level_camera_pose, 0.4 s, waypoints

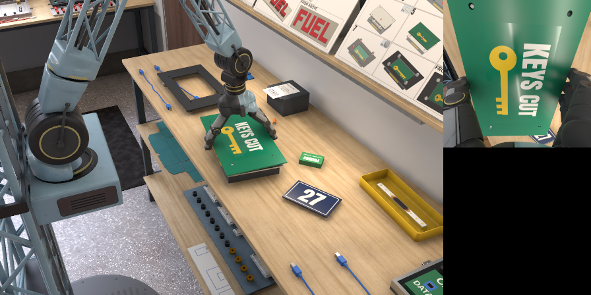R 43 809 1205, 7 100 4, 96 -8 27, 152, tips 0 -102 169, 30 102 171, 0 102 171, -30 102 170. Camera 869, -1 57 82, 100 2 0
R511702551507600504596492527152t500500500i500500500m500500500r500500500

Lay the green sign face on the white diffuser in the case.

R511702550507600503596492527151t500518508i500487505m500491504r500491505
